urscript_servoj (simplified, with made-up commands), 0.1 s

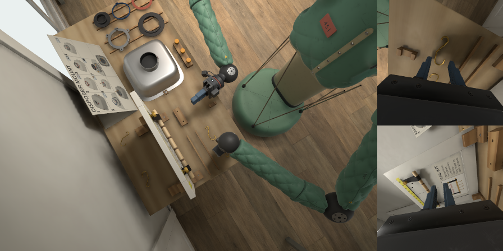R joints 40 51 -91 127 -57 -74 23, 609 -128 171, 99 15 5, 2 19 -98, 17. L joints 36 39 -64 115 47 -95 -16, 594 116 33, 2 2 -100, 99 16 3, 42. Torso joints 783. Base. Camera 769 112 1261, -7 -14 -99, -86 51 -1
right: servoj([0.6975, 0.8821, -1.5956, 2.2200, -0.9943, -1.2973, 0.3947])
right: rq_move(216)
left: servoj([0.6348, 0.6743, -1.1237, 2.0107, 0.8203, -1.6622, -0.2733])
left: rq_move(158)
set_torso([0.783])
set_base([0.000, 0.000, 0.0000])

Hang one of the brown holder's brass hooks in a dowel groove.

left: servoj([0.6238, 0.6717, -1.1314, 1.9925, 0.8055, -1.6408, -0.2818])
set_base([0.000, 0.000, 0.0003])
